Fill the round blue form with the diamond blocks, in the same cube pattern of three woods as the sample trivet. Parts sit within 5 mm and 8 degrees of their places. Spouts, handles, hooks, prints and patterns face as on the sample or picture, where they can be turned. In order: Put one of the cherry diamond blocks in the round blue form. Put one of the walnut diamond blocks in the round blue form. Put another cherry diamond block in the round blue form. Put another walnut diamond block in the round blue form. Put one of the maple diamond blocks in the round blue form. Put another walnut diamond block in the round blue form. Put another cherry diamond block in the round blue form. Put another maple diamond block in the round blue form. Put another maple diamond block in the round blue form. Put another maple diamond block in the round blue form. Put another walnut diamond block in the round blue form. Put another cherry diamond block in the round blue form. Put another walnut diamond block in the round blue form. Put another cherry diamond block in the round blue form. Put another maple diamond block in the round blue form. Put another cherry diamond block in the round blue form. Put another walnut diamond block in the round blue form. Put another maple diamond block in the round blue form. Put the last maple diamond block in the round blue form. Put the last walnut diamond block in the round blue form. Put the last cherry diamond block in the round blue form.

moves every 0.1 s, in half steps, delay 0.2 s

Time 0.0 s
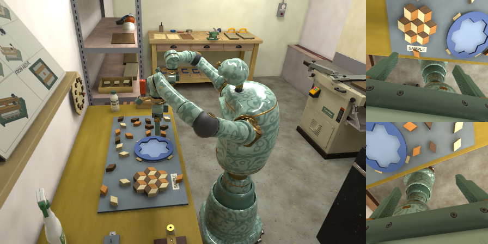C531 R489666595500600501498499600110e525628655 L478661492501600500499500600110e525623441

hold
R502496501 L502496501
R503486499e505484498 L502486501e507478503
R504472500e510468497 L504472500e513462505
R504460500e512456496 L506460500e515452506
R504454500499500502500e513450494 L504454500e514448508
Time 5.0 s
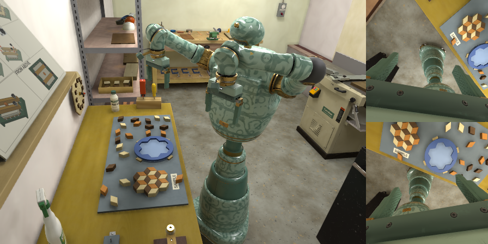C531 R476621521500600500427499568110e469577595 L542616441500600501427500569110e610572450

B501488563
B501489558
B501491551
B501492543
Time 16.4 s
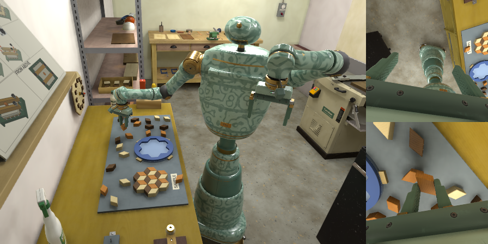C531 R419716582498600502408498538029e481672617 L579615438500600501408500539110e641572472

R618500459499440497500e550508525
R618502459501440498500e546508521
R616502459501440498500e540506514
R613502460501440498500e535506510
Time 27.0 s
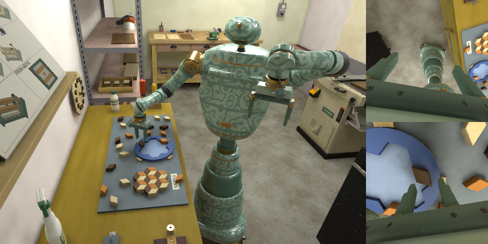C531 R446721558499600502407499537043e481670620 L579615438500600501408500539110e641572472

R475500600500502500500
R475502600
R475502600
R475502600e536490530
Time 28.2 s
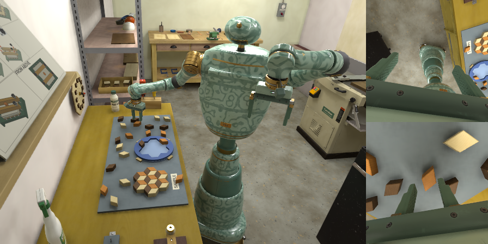C531 R432724614501600501408501539043e498663640 L579615438500600501408500539110e642572472

hold
hold
R502510501
R502522501
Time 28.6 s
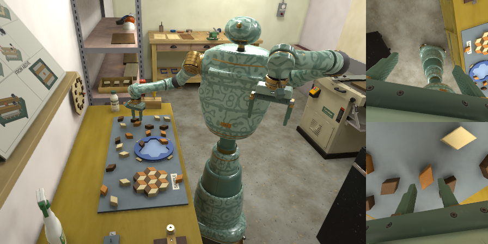C531 R432724615501600501408500539043e498663640 L579615438500600501408500539110e641572472

R502526501502502501500
R500522500
R500512500499500502500
R500504500499500502480
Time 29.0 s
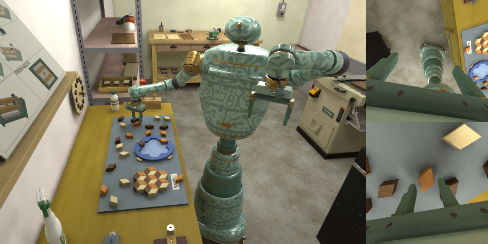C531 R432728615501600502408500539043e499665639 L579615438500600501408500539110e641572472

R500500500500500500500
R498500499
R498500499
hold
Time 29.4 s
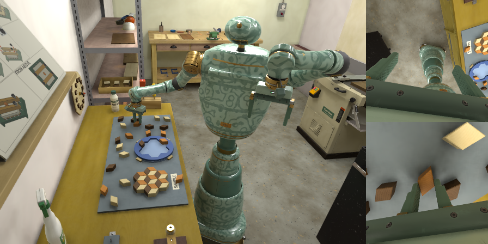C531 R432729615500600502408499539029e499666638 L579615438500600501408500539110e641572472

R500500500500500500492
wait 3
R501472498
R504446495500502500500e498482516
R510440480500510500500e498482516
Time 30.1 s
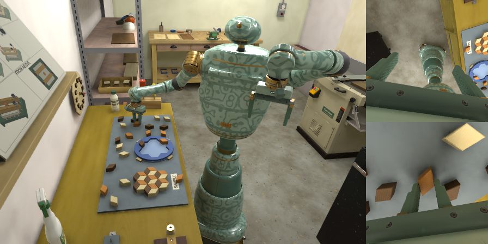C531 R432729615500600502408500539029e499666638 L579615438500600501408500539110e641572472

R519450458500522500500e495486511
R528464431498534499500
R537478414499544497500
R542490401499550497500
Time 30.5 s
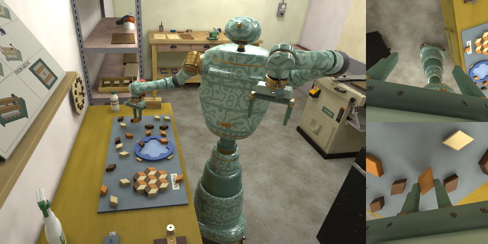C531 R434718610499600502412498547029e499662642 L579615438500600501408500539110e641572472

R545496395498554499500e472512478
R546498391498554499500e467516469
R544500391499554497500e459516462
R543500394499554497500e455514456
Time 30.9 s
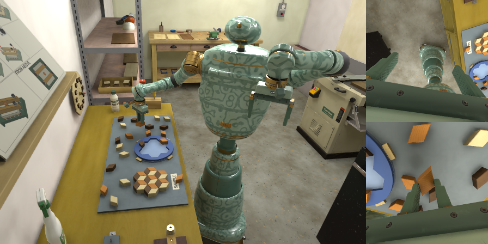C531 R442715590499600502434498575029e494662639 L579615438500600501408500539110e641572472

R543502399498552499500e457516452
R536506416498542499500e465518453
R526510435498532499500e476518458
R517512457498522499500
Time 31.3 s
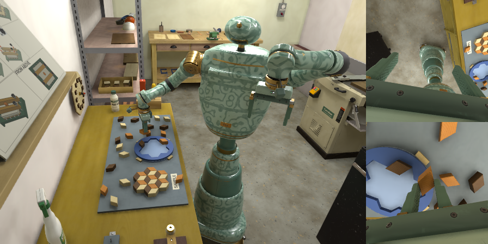C531 R452716567499600502469498595029e485666630 L579615438500600501408500539110e641572472

R509514478499512502500
R504510491
hold
hold
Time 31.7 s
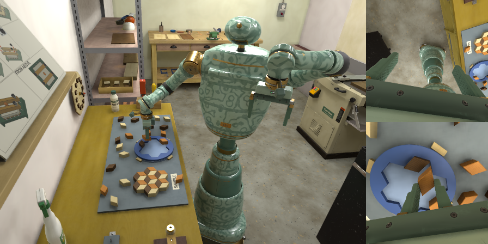C531 R456718557499600501486499599029e482669624 L579615438500600501408500539110e641572472

hold
R502508501
R502520501
R499526502
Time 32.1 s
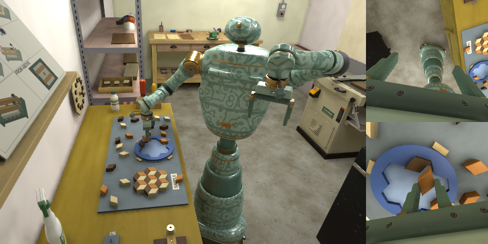C531 R456719557499600501486499599029e482669623 L579615438500600501408500539110e641572472

R497528501
R495524502
R492516503
R495508502
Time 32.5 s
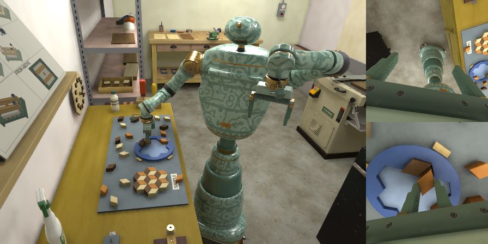C531 R456725557499600501486499599029e484671623 L579615438500600501408500539110e641572472

R497504501
R500502500
R500500500500500500510
R502500501500500500506
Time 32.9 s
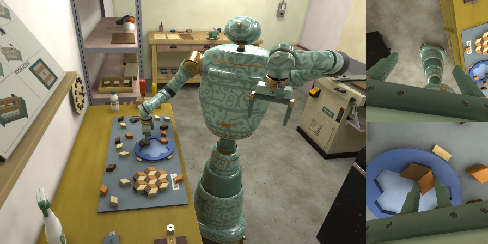C531 R455727558499600501486499599029e485672622 L579615438500600501408500539110e641572472

hold
hold
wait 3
R500482500e497498501
R498468504500498500508e491490505
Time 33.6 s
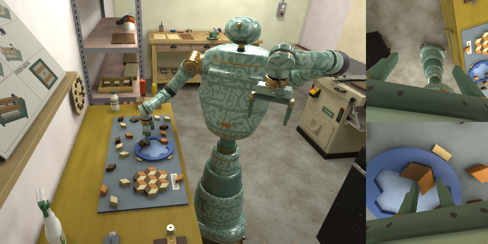C531 R455727558499600501486499599035e485672622 L579615438500600501408500539110e641572472

R486468518500496500500e490482515
R472474538500494500500e494478526
R456486560501492498500e504480534
R444496574501490498500e510482534
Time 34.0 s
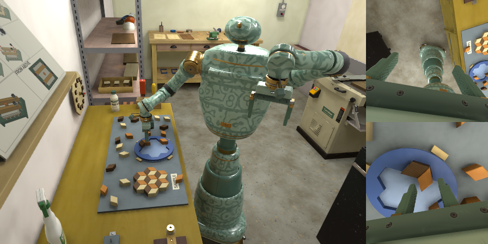C531 R453722559499600501485499599043e484670624 L579615438500600501408500539110e641572472

R438500583500488500500e513484531
R438500585500488500500e513484527
R437500587500488500500e509486521
R435500586501488503500
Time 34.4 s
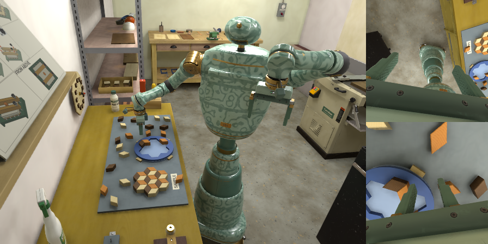C531 R442720574500600501477499597043e486666631 L579615438500600501408500539110e641572472

R437502587501488503500
R435500586502488501500
R435500586502486501500
R435500586501486503500e482492497
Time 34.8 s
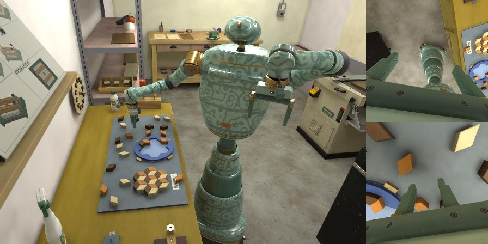C531 R428720593500600501468499595043e487663635 L579615438500600501408500539110e642572472

R437500587501488503500e478492491
R438502585502488501500
R439508581502488501500
R443514576502490501500
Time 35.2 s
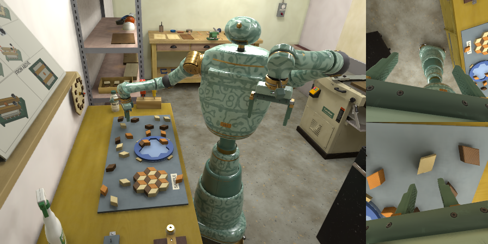C531 R415720611500600501459499591043e482660634 L579615438500600501408500539110e642572472

R454516559502492501500
R469514539501494503500
R485508520
hold
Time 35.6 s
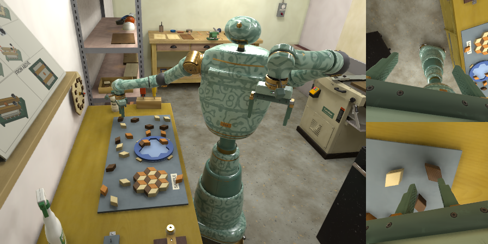C531 R403723627501600501452500588043e473656630 L579615438500600501408500539110e642572472

R499498502502500501500
R500500500
R500502500
R500512500
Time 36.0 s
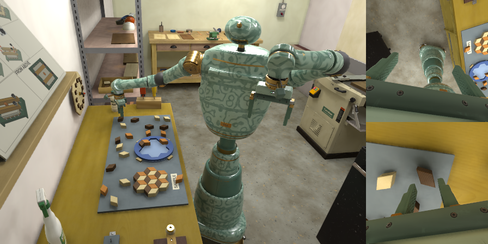C531 R401724630500600501451499587043e472655629 L579615438500600501408500539110e642572472

R502520501500498500500
R502524501
R500522500
R500514500
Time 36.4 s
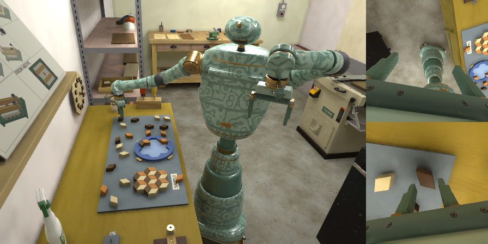C531 R401726630500600501450499587043e471656628 L579615438500600501408500539110e642572472

R500504500502500501480
R500500500
R498500499500500500500
hold
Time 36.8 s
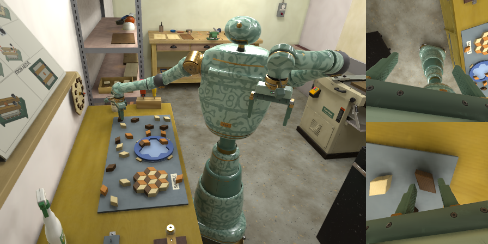C531 R401729630500600502450499587042e471657627 L579615438500600501408500539110e642572472

R500500500
R500500500500500500492
hold
hold
hold
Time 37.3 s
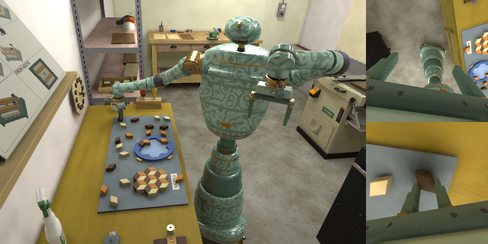C531 R401729630500600502450498587029e470657626 L579615438500600501408500539110e642572472

R502472501
R503444497
R515440484500496500500
R529450471498490499500
R546466452498486499500
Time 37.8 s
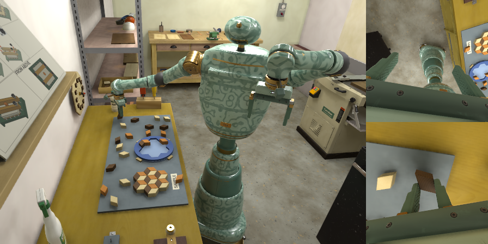C531 R401722629500600502450498586029e472655629 L579615438500600501408500539110e641572472

R558478437499482497500
R566490428501478498500
R570496423498478499500e538518513
R571500421498478499500e533518509
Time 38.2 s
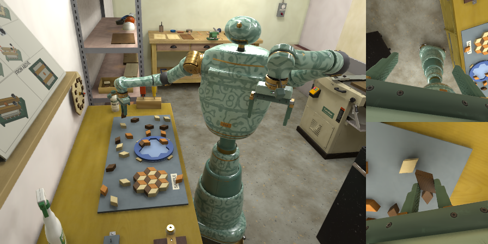C531 R411715618500600502440498580029e480656636 L579615438500600501408500539110e641572472

R571500421499478497500e525510508
R573500422499478497500e519506506
R573500422499476497500e514506502
R571502421498476499500e507508499
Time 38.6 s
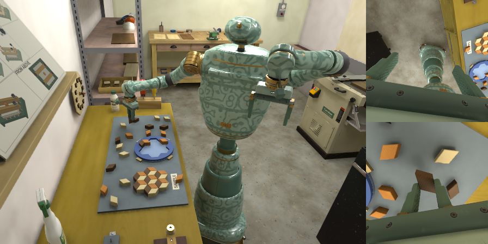C531 R426715601499600502428498569029e487659638 L579615438500600501408500539110e641572472

R571500421498478499500e500508494
R570500423499478497500e494508489
R570500423499478497500e487506484
R568502422500478500500e482508480
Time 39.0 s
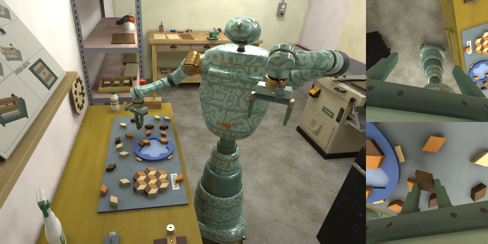C531 R441715584499600502417498556029e489661638 L579615438500600501408500539110e641572472

R567502426500478500500e479510476
R555506438498482499500e482514475
R543510453499486497500e488516476
R527514470499492497500e497514481
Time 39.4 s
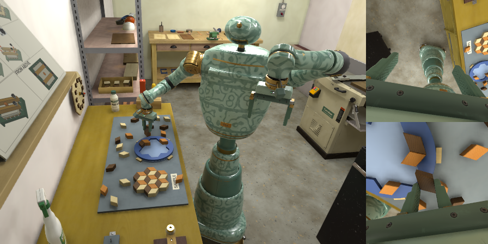C531 R456716568498600502409498542029e486663634 L579615438500600501408500539110e641572472

R513514484498496499500
R505508493
R503502499
hold
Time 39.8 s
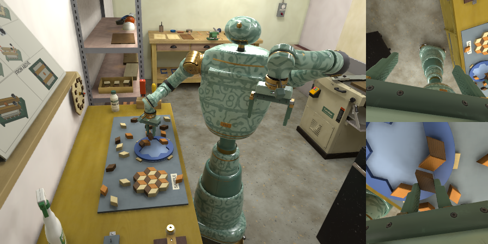C531 R460719563499600501407499537029e484665630 L579615438500600501408500539110e641572472

hold
R501510503
R501520503
R500526500
R498528499
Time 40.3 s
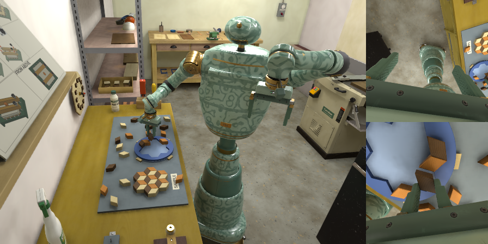C531 R461720563499600501407499537029e485666630 L579615438500600501408500539110e641572472

R496524500
R493514501
R495508502
R497504501
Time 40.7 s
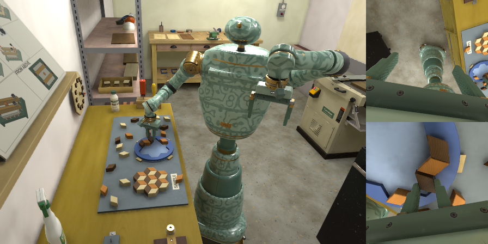C531 R460726563500600501407499537029e488668629 L579615438500600501408500539110e641572472

hold
R499500502500500500510
R499500502500500500506
hold
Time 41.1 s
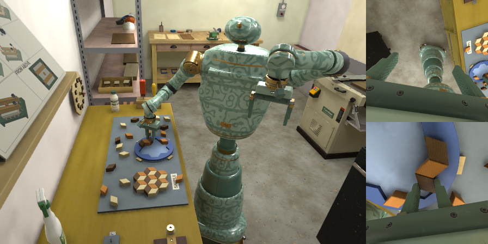C531 R460727563499600501407499537029e488669629 L579615438500600501408500539110e642572472

hold
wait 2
R500484500
R503468503500500500508e493490508
R507466525500510500500e508486523
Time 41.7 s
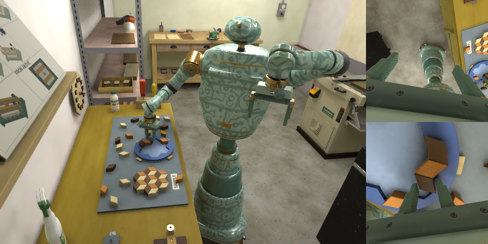C531 R459727563499600501407499537035e488669629 L579615438500600501408500539110e641572472

R513476548500524500500e531484541
R523488576500540500500e562480555
R529498598500550500500e589478562
R532502608500554500500e608474559
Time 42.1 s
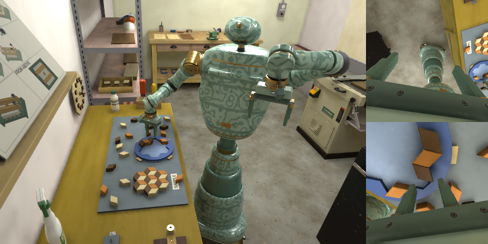C531 R461721568499600501411499545043e490666634 L579616438500600501408500539110e641572472

R530502612502556501500e614470548
R530500612502558501500e628484524
R530500612500558500500e640502496
R533502610500556500500e640520464
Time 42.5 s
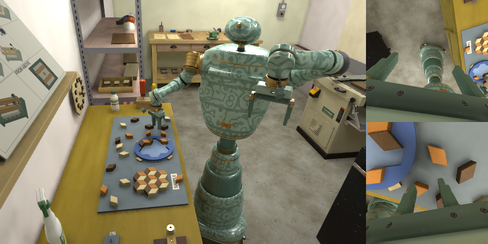C531 R467720591499600501435499576043e512660646 L579615438500600501408500539110e641572472

R535504611501556498500e615510462
R533510606501554498500e583492477
R529514598503550499500e558484489
R523516576502540501500e538488492
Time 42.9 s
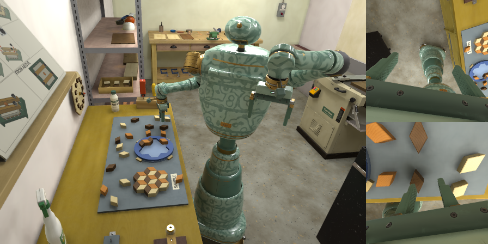C531 R474720615500600501473499596043e541661642 L579615438500600501408500539110e641572472

R516514552500526500500e525494493
R507506526500512500500
R501502509502504501500
hold
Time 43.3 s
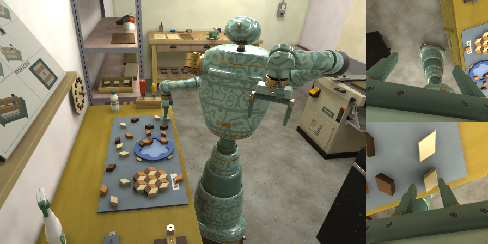C531 R480723632500600501503499600043e550658640 L579615438500600501408500539110e641572472

hold
R501510498
R503522499
R503526499
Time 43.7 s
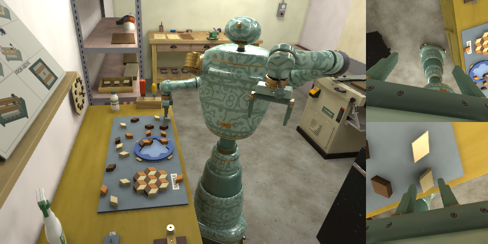C531 R480723633500600502505498600043e551659640 L579615438500600501408500539110e641572472

R501522498
R500512500
R500506500500500500480
R497502501
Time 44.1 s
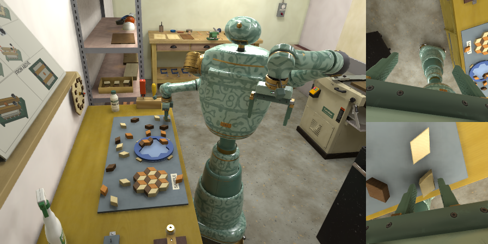C531 R480728633500600502505498600043e551661638 L579615438500600501408500539110e641572472

hold
hold
R498500499500500500492
R500500500
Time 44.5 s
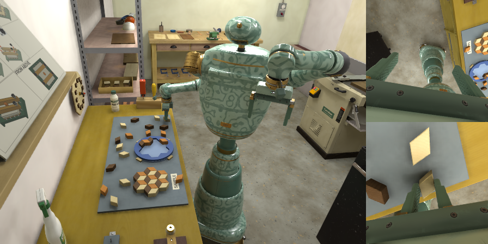C531 R480729633500600502505498600029e550661638 L579615438500600501408500539110e641572472

hold
R500496500
R500472500
R500448496500498500500
R501442477500490500500e499478519
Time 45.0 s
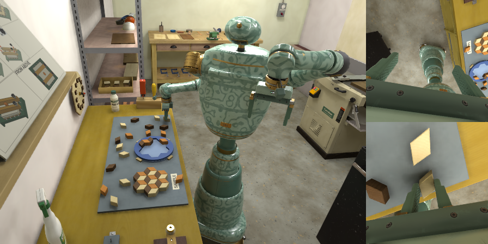C531 R480728633500600502505498600029e550661638 L579615438500600501408500539110e641572472

R500450452498478499500e495502502
R496466425498464499500e483524489
R486480406500454500500e462528493
R468490398500450500500e429530504
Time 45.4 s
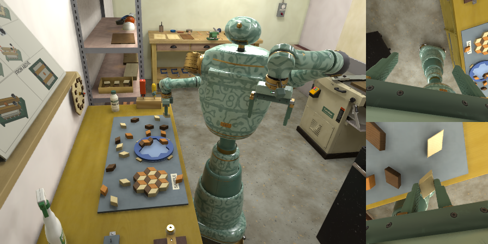C531 R480717626500600502493498600029e550658641 L579615438500600501408500539110e641572472

R452498394500448500500e399536504
R455500378500446500500e382540493
R466498361498444499500e368534485
R491496352498444499500e371530471
